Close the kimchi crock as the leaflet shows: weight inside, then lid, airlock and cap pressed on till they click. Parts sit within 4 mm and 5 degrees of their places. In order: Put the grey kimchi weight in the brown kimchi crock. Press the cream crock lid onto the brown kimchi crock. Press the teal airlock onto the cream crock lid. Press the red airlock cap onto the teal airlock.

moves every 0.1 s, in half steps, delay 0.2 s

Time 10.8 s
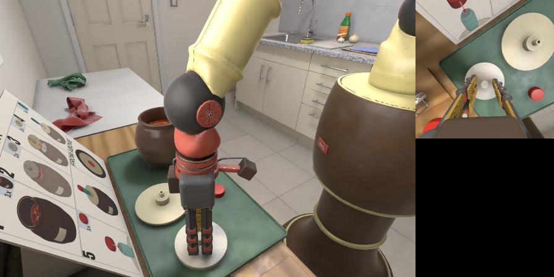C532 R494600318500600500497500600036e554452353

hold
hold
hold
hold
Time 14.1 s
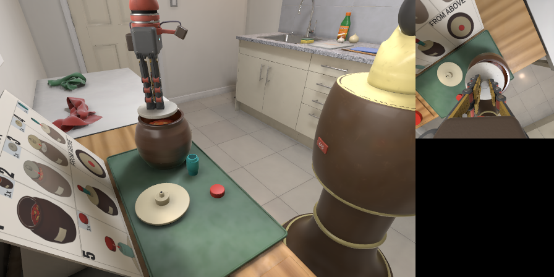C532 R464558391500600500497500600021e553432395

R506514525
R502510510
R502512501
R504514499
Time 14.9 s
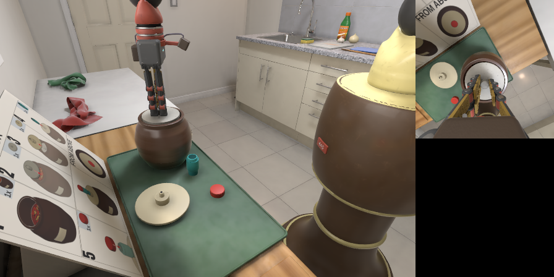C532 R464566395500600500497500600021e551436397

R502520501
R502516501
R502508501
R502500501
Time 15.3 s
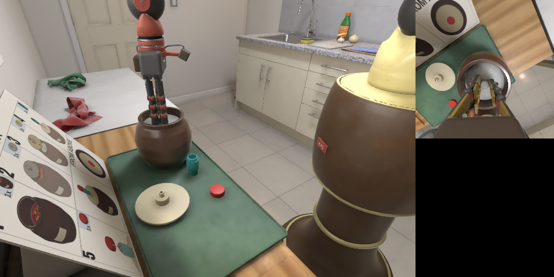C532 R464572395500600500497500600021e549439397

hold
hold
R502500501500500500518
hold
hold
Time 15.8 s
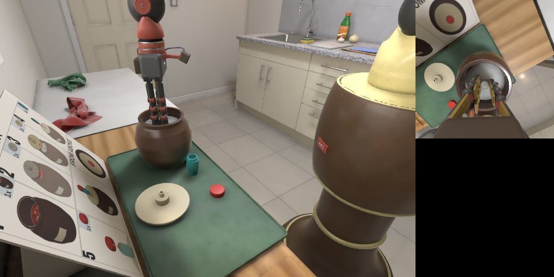C532 R464572395500600500497500600021e548439397

hold
hold
R502500501
hold
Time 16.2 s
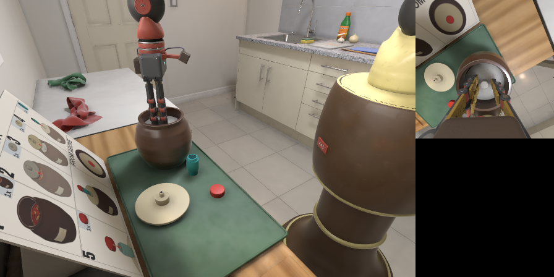C532 R464572395500600500497500600038e548439397

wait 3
R502474501500500500517
R503446497
R504424476
R510426452
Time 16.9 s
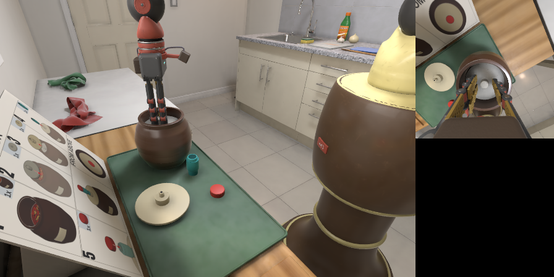C532 R464569395500600500497500600039e550436396

R510448425
R512476408
R512506402
R511524404
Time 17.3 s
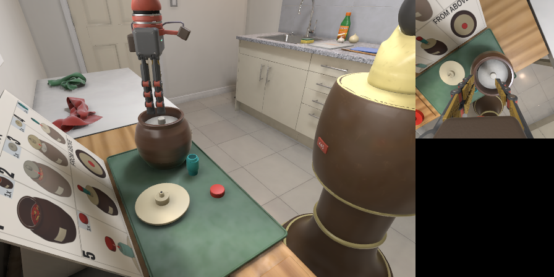C532 R466557382500600500497500600056e555431389

R512542410
R512550417
R512560425
R510568434
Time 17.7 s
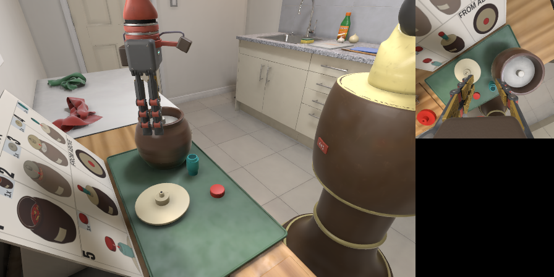C532 R468562364500600501497499600056e554434382

R509572446
R507566461
R505546478
R504528491
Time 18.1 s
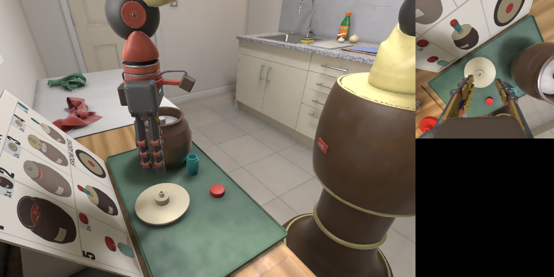C532 R470579348501600501497499600056e548445371

R503512497
R504506501
hold
R500498502
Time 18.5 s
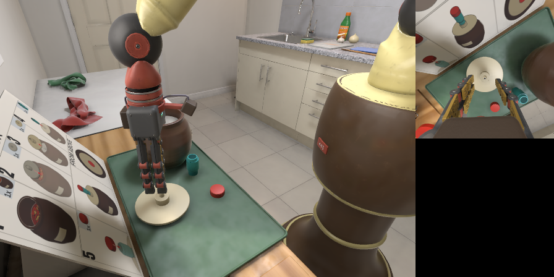C532 R470585345500600500497500600056e547448370

hold
hold
R501514504
R501534504
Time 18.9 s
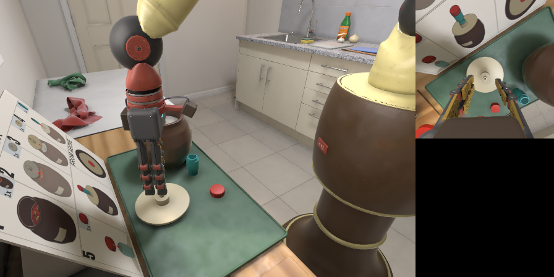C532 R470586345500600500497500600056e547448370

R503550503
R500550502
R502544501
R502530501
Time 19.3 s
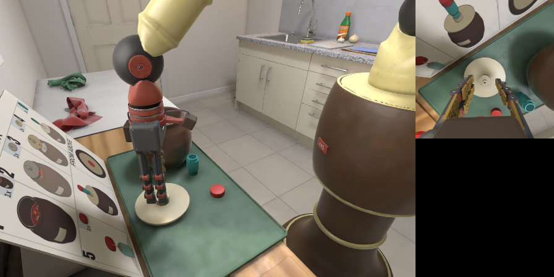C532 R470594345501600500497500600056e544453370

R502512501
hold
hold
R502496501500500500468
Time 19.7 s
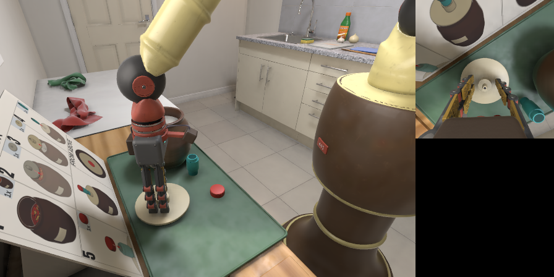C532 R470600345500600500497500600056e542457369

hold
hold
hold
hold
hold
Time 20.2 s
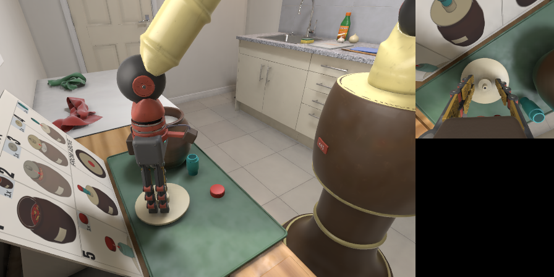C532 R470600345500600500497500600053e542458369

hold
hold
hold
hold
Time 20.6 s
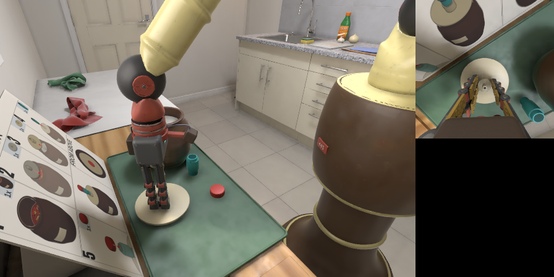C532 R470600345500600500497500600033e542457369

hold
hold
R503468503
R501436504
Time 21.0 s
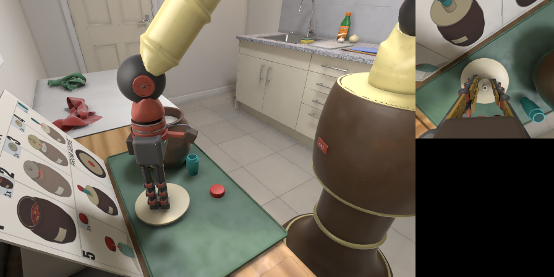C532 R470600345500600500497500600032e542457369

R500402506
R502390510
R500384516
R499388527
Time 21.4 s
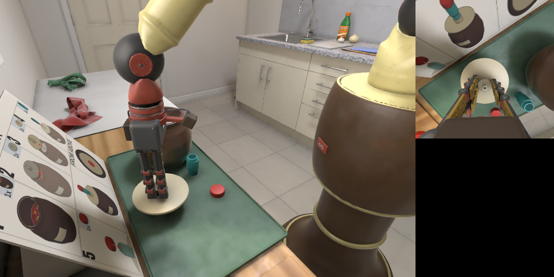C532 R470586346500600500497500600032e548446371

R495398547
R494410567
R494436590
R491462603500500500500
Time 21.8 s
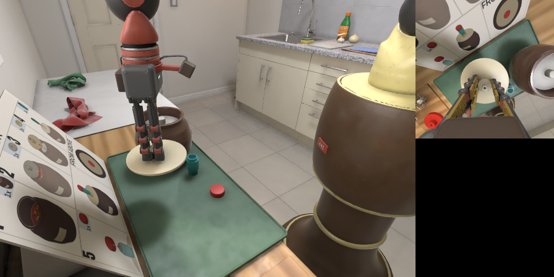C532 R469566351500600500497500600032e553437376

R490484606
R490496598
R493500572
R499498544
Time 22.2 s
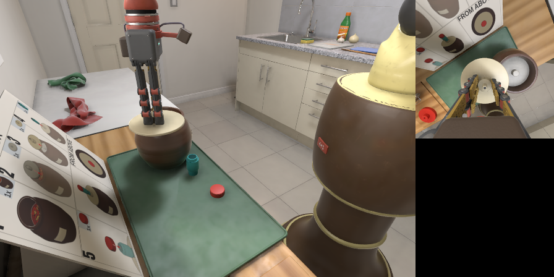C532 R467557372500600499497501600032e555432386

R502496522
R502496514
hold
hold
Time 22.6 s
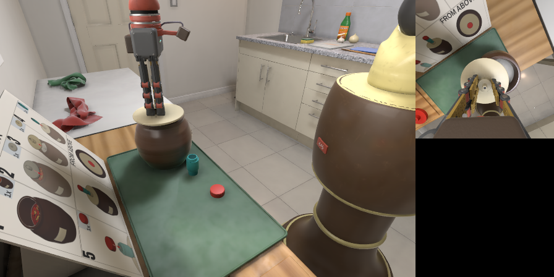C532 R466558383500600500497500600032e555432391

hold
R500500525
R498504548
R496508557
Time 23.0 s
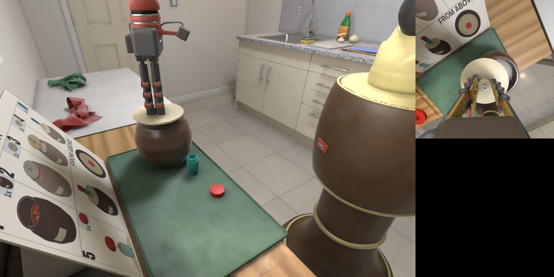C532 R465558384500600500497500600032e555432392

R496508550
R500508531
R502506510
R504508499
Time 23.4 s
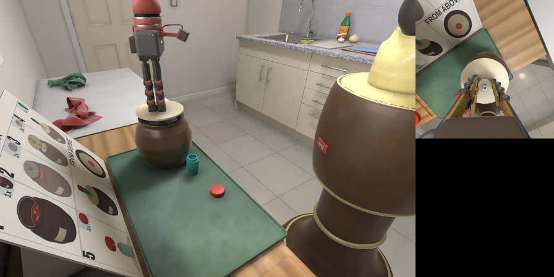C532 R464560395500600500497500600032e553434397

R502510500
R502512501
R502510501
R503506503
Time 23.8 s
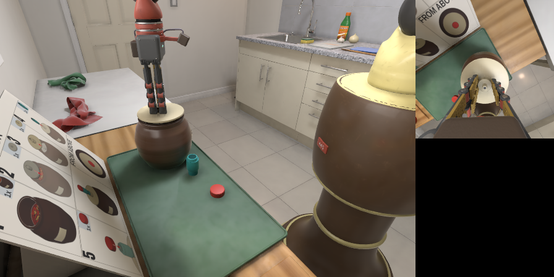C532 R464563395500600500497500600032e552434397

hold
hold
R501508504
R501512504
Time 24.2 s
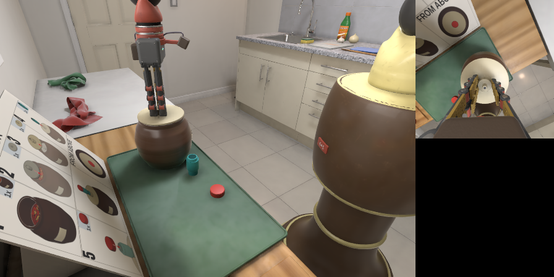C532 R464564395500600500497500600032e551435397

R501516504
R501520504
R503522503
R501520506
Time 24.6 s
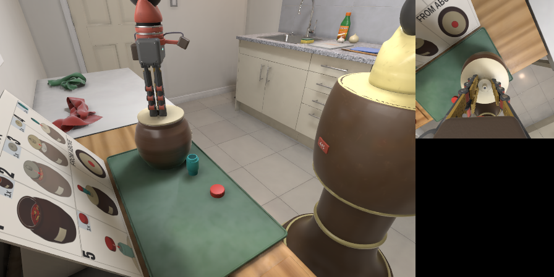C532 R464564394500600500497500600032e551436397

hold
hold
R501506506
R501494506
R501490506
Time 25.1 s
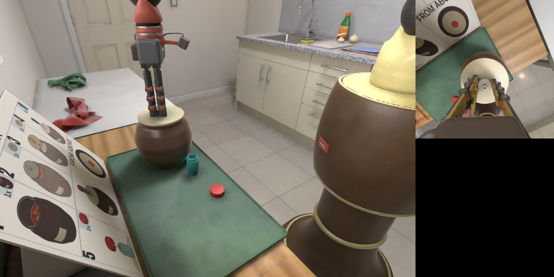C532 R464564394500600500497500600032e550436397

hold
hold
R501490506500500502520
hold
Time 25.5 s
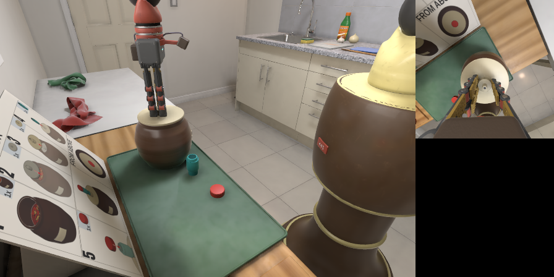C532 R464564394501600500497500600032e551435397

hold
hold
hold
hold
hold
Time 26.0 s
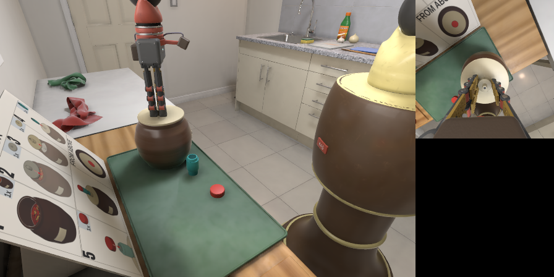C532 R464564395500600500497500600034e552435397

hold
hold
hold
hold
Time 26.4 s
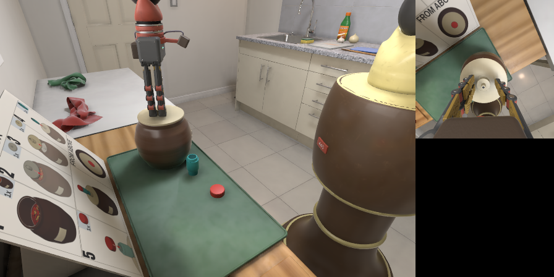C532 R464563395500600500497500600052e552435397

hold
R502472501500500500504
R506448499500502500500
R525442483498512500500
R545458466498522500500
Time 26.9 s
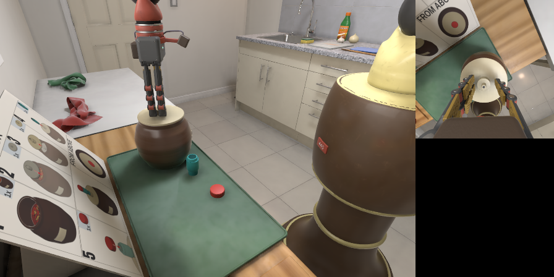C532 R464562395500600500497500600052e552434397

R558486452500530500500
R563514447500534498500
R563538447500536498500
R556550453500536500500
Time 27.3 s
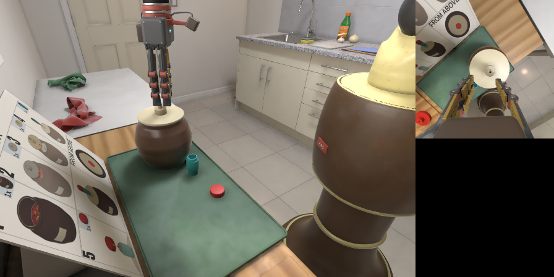C532 R474554387499600500515500599056e562426393

R550562462500534498500
R540568471498532499500
R525572483498522500500
R515570492498510500500
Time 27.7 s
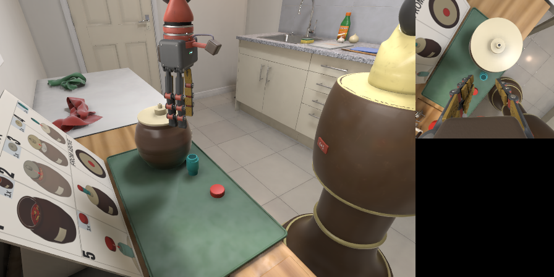C532 R485566377500600501540499591056e562428388

R504550501500504500500
R501528504
R501512504
R503504503
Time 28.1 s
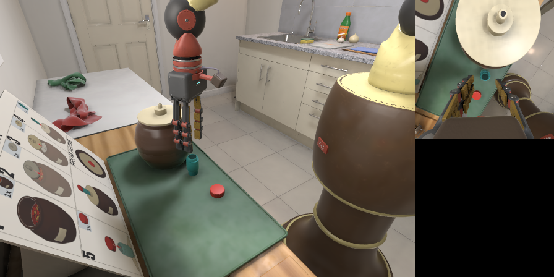C532 R487579375500600500548499588056e558433386

hold
R500498502
hold
hold
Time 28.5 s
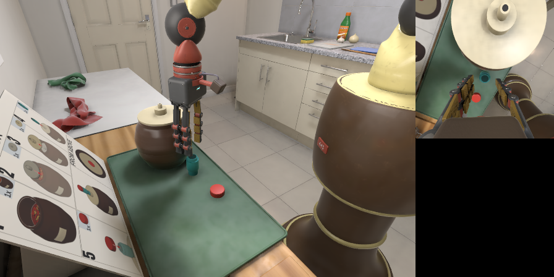C532 R487581375500600500548500588056e557434386

R500516502
R501538504
R503554503
R500554502
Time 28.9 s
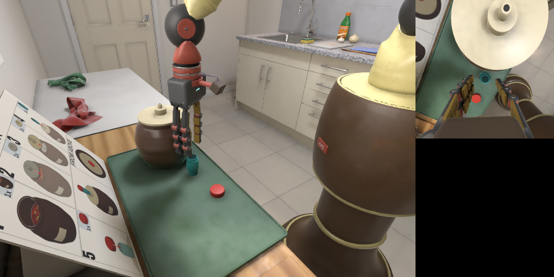C532 R487583375500600500548500588056e556435386

R502546501
R502534501
R502516501
hold
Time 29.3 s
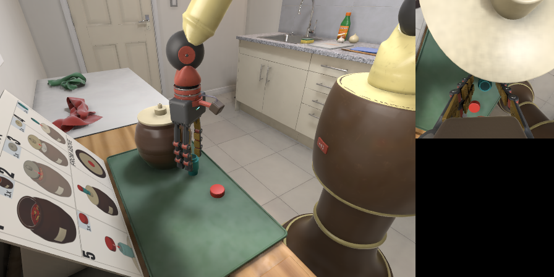C532 R487595376500600501548499588056e551443385

hold
R502496501498500500470
hold
hold
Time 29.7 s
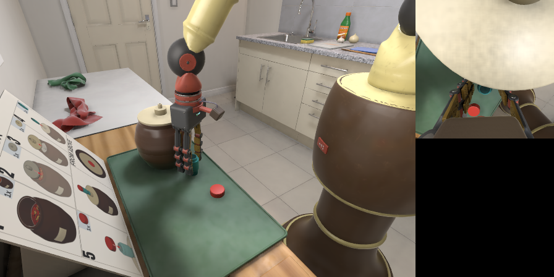C532 R487597376500600500548500588056e550444385

hold
hold
hold
hold
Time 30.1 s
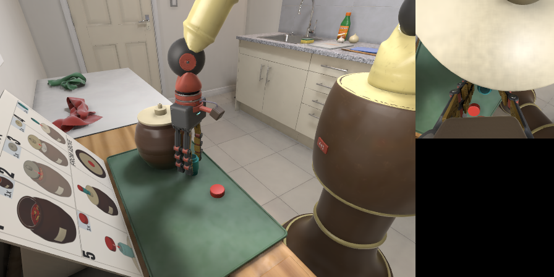C532 R487597376500600500548500588055e550444386

hold
hold
hold
hold
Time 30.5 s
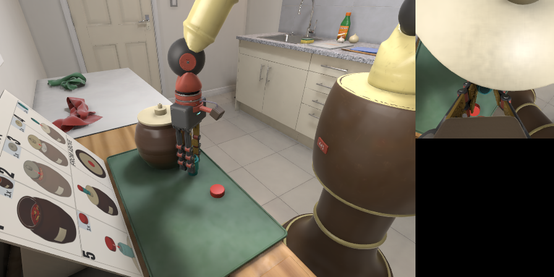C532 R487597376500600500548500588035e550444386

hold
R503496503500500500490
hold
hold
